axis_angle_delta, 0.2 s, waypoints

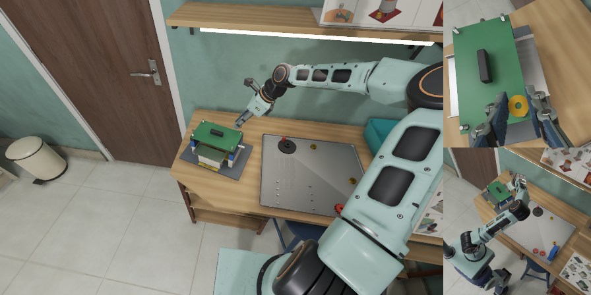R 592 157 195, 12 49 -87, 97 -25 0, 25. Base. Camera -4 146 737, 63 9 -77, 14 -99 0

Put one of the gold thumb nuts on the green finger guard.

position: -0.2 -0.7 -0.7; rotation: -0.30 0.31 -0.90 1.0; gripper: 1.7
base: 0.0 0.0 0.0
